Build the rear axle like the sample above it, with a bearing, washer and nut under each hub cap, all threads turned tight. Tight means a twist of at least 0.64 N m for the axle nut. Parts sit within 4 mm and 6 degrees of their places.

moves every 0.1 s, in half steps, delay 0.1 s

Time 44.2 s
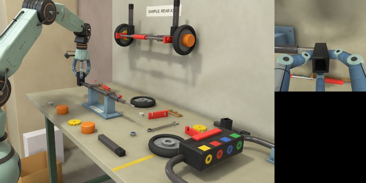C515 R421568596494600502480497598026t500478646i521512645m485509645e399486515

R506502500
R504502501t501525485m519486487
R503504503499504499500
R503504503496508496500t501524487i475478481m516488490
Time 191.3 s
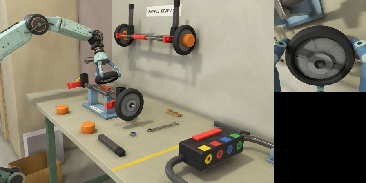C515 R455571603530586459521536591132t500425647i564537647m436536647e371500574

B501507500
B503514500
B504522500
B505528499
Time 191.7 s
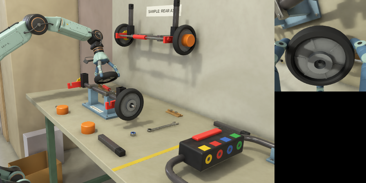C515 R453571606530586459521536591132t500425647i564537647m436536647e369500577

B506531499
B506531500
B506529500
B505527500
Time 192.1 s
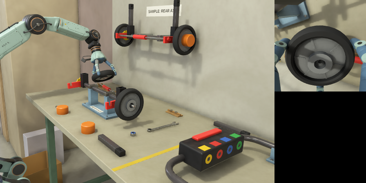C515 R447571618530586459521536591132t500425647i564537647m436536647e364500589

B504521500
B502513500
B501505500
hold
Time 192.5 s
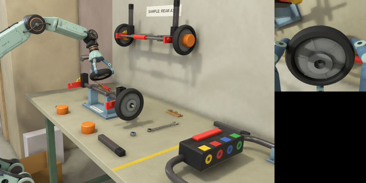C515 R443571627530586459521536591132t500425647i564537647m436536647e359500597

hold
hold
Ri461472500
hold
hold
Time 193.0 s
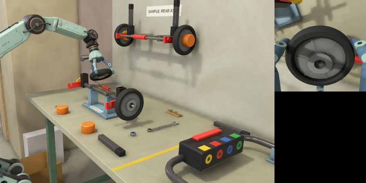C515 R443571626530586459521536591132t500425647i564536647m436536647e359500597

R490496499493490502500
R479494499483480503500
R470490500475470507500
R465490500468464508500
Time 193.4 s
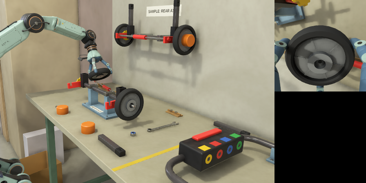C515 R440571626533583455511544589132t500425647i564536647m436536647e358498598

R460490499464462510500
R459490497462464511500
R460490496462466514500
R462492497461466516500
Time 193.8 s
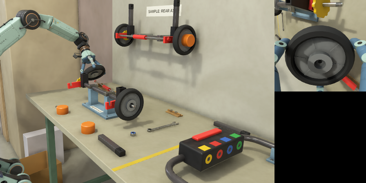C515 R432568625541572444483566573132t500425647i564536647m436536647e352494600

R460494496461468516500
R460498493460470517500m538473500
R460502490458470519500
R461504492458472519500
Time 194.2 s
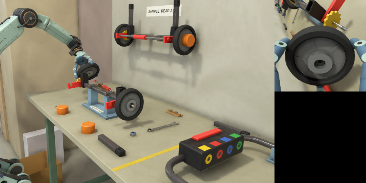C515 R424567624548560435458580543132t500425647i564536647m436536647e347492602

R461504489457474520500
R461506489456476521500
R463508487456478521500
R464512486456482521500
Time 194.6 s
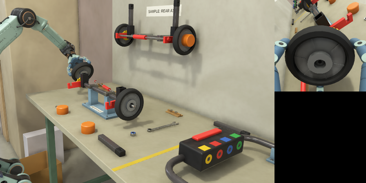C515 R416568621553545428441580506132t500425647i564536647m436536647e344491604

R468516484454482523500
R474522484456484524500
R478526482457488523500
R484532482457488523500
